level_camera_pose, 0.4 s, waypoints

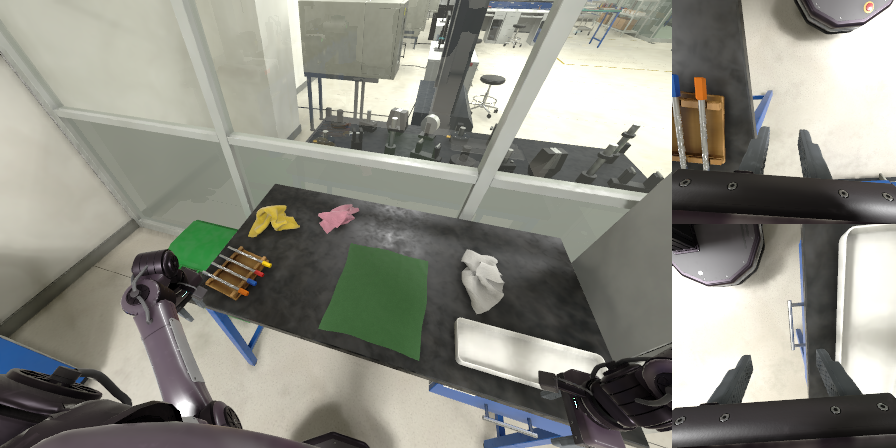R 445 646 84, 0 100 0, 29 0 96, 71. L -391 663 323, 0 100 0, -42 0 -91, 32. Base. Head 15 45. Camera 1579, 0 71 71, 100 0 0
R611662271500600500529500596071 L402666331500600500458500409032 B500500500 E500500

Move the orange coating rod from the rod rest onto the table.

B579500500
